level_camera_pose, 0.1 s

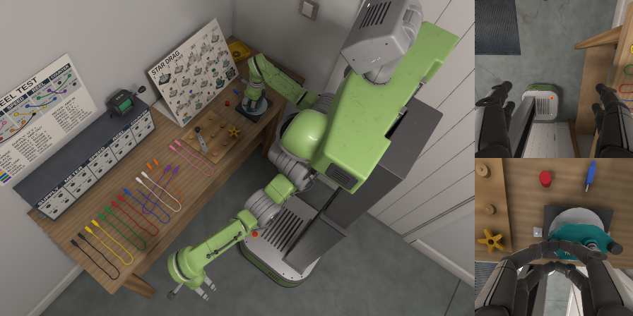R 125 1228 920, -1 100 0, 54 0 84, 12, tips 18 -14 146, 18 14 146, -18 6 143, -18 -5 143. L -94 1157 166, 0 100 1, -79 -1 62, 126, tips 18 74 147, 18 -74 147, -18 -74 147, -18 74 147. Base. Camera 1309, 4 88 47, 100 -4 0
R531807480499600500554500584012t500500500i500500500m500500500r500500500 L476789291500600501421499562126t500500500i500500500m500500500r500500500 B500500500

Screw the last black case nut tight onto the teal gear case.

R530807479500600500587500548000t500517492i500474487m500485492r500515492
